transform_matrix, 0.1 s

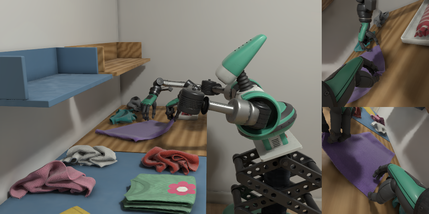R 667 -209 30, 1 4 -100, 44 90 4, 46, tips 15 16 124, 24 77 125, 6 77 125, -10 40 66, -22 39 59. L 507 -94 58, 3 -1 -100, -88 47 -3, 2, tips 16 -46 123, 24 -63 126, 6 -63 124, -10 -43 56, -22 -42 51. Base. Camera 339 1505 511, 15 -96 -23, -99 -15 0
right matrix: -0.900 0.437 0.012 0.667 0.437 0.899 0.039 -0.209 0.006 0.041 -0.999 0.030; gripper: 0.046; thumb: 0.015 0.016 0.124; index: 0.024 0.077 0.125; middle: 0.006 0.077 0.125; ring: -0.010 0.040 0.066; little: -0.022 0.039 0.059
left matrix: -0.469 -0.883 0.028 0.507 -0.883 0.469 -0.008 -0.094 -0.006 -0.029 -1.000 0.058; gripper: 0.002; thumb: 0.016 -0.046 0.123; index: 0.024 -0.063 0.126; middle: 0.006 -0.063 0.124; ring: -0.010 -0.043 0.056; little: -0.022 -0.042 0.051
base: 0.000 0.000 0.000

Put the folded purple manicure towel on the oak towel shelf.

right matrix: -0.900 0.437 0.013 0.667 0.437 0.899 0.039 -0.209 0.005 0.041 -0.999 0.018; thumb: 0.015 0.015 0.124; middle: 0.006 0.078 0.125; little: -0.021 0.039 0.059
left matrix: -0.469 -0.883 0.028 0.508 -0.883 0.469 -0.008 -0.094 -0.006 -0.029 -1.000 0.057; gripper: 0.000; thumb: 0.020 -0.075 0.106; index: 0.021 -0.045 0.119; middle: 0.005 -0.049 0.117; ring: -0.011 -0.043 0.056; little: -0.021 -0.042 0.051
